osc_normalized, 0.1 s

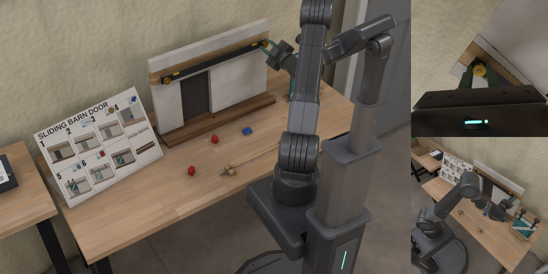R 666 -251 300, 100 8 1, -5 70 -71, 27. Base. Camera -846 714 1430, 68 -30 -67, -44 -90 -4

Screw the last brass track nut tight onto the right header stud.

[0.001, -0.002, 0.000, 0.000, 0.000, 0.000, 0.24, 0.000, 0.000, 0.000]
